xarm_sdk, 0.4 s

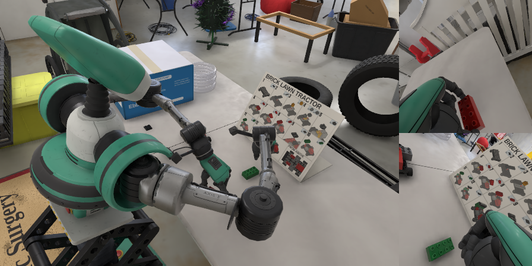R 586 -202 842, -1 -1 -100, 85 52 -1, 0, tips 21 44 80, 17 47 124, 7 44 74, -10 40 66, -22 39 60. L 335 -235 853, 0 0 -100, -19 98 0, 38, tips 15 -11 124, 15 -83 125, 7 -45 63, -10 -42 56, -22 -42 51. Base. Camera -144 -707 1629, 52 60 -62, 76 -65 1
right.set_servo_cartesian([586.2, -202.1, 841.5, -179.5, 0.3, 121.7])
right.set_gripper_position(0)
right.move_thumb(20.7, 44.2, 80.2)
right.move_index(17.3, 47.1, 124.3)
right.move_middle(6.6, 44.0, 74.4)
right.move_ring(-10.3, 39.9, 66.3)
right.move_little(-22.2, 38.9, 60.0)
left.set_servo_cartesian([335.1, -235.4, 852.9, -179.9, 0.2, -169.0])
left.set_gripper_position(339)
left.move_thumb(15.4, -10.8, 124.2)
left.move_index(15.0, -83.5, 125.2)
left.move_middle(6.5, -44.7, 63.1)
left.move_ring(-10.3, -42.1, 56.1)
left.move_little(-21.8, -41.7, 51.0)
base.move(0.0, 0.0, 0.0)

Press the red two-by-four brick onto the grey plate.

right.set_servo_cartesian([586.5, -201.7, 841.6, -179.4, 0.3, 121.7])
right.set_gripper_position(1)
right.move_thumb(20.7, 44.3, 79.9)
right.move_index(17.2, 48.5, 124.6)
right.move_middle(6.6, 44.0, 74.3)
right.move_ring(-10.4, 39.9, 66.2)
right.move_little(-22.0, 38.5, 60.2)
left.set_servo_cartesian([394.0, -131.1, 853.8, -180.2, -0.1, -151.1])
left.set_gripper_position(202)
left.move_thumb(15.9, -32.2, 121.3)
left.move_index(16.6, -63.3, 123.3)
left.move_middle(6.6, -44.8, 63.1)
left.move_ring(-10.3, -43.7, 55.4)
left.move_little(-21.4, -41.7, 50.8)
base.move(-0.1, 0.0, 0.0)
